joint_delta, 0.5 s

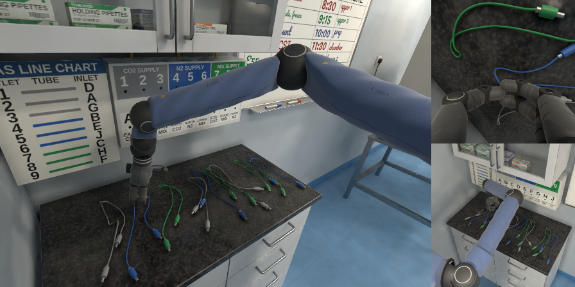R joints 105 18 -123 75 -59 12 18, 984 -105 60, 19 2 -98, -65 75 -11, 0, tips 0 -8 159, 15 4 160, -15 5 160. Torso joints 683. Base. Camera 412 259 644, 50 -73 -47, -80 -59 7

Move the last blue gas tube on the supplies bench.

R460463476416494486465521t500481500i500522500m500519500 T501 B500500500
